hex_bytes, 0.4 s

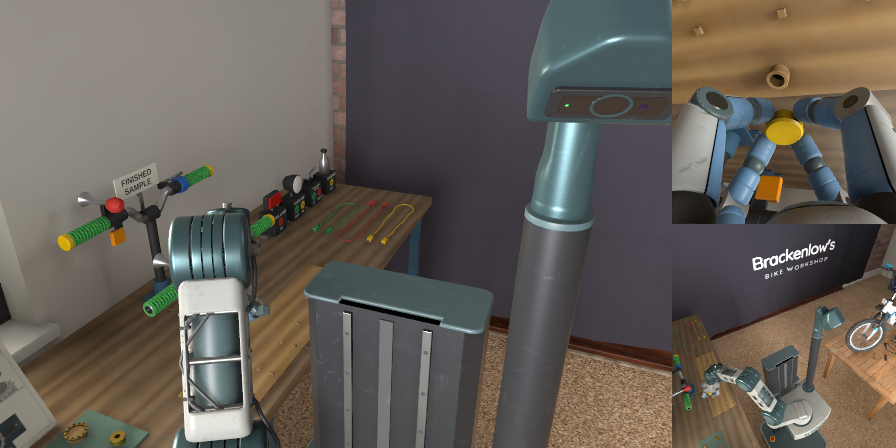R -240 667 944, -15 94 31, -98 -10 -17, 30, tips 0 -25 157, 25 0 157, 0 24 157, -25 0 157. Base. Camera 1570, -1 42 91, 100 2 0

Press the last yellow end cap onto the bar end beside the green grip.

A22A265ECA224225F7E70800800800800800800800800800800800800800800800
